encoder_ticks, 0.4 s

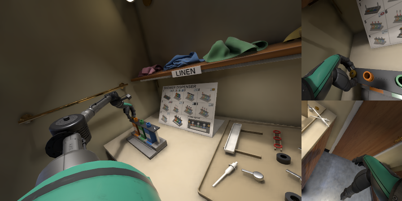R joints 36 55 -10 144 47 -101 47, 447 -217 94, 0 0 -100, 100 1 0, 96, tips 15 -12 123, 21 106 124, 4 106 125, -13 107 122, -28 104 102. L joints 76 110 -64 52 106 -57 -8, 275 858 146, 1 -1 -100, -65 -76 1, 27, tips 15 -26 123, 24 -68 125, 6 -68 125, -11 -43 56, -22 -42 51. Torso joints 124. Base. Head 67 9. Camera 174 86 441, 32 91 -27, 88 -39 -27
2463,2670,1934,3684,2581,902,2579,96,15,-12,123,21,106,124,4,106,125,-13,107,122,-28,104,102,2910,3301,1322,2635,3249,1395,1961,27,15,-26,123,24,-68,125,6,-68,125,-11,-43,56,-22,-42,51,124,0,0,2048,2810,2156

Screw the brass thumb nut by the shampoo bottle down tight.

2464,2670,1933,3684,2581,901,2579,96,15,-12,123,21,106,124,4,106,125,-13,107,122,-28,104,102,2659,3319,1454,2733,2990,1318,2685,34,15,-22,124,24,-71,125,6,-71,125,-10,-41,64,-21,-40,57,124,0,0,2048,2809,2156
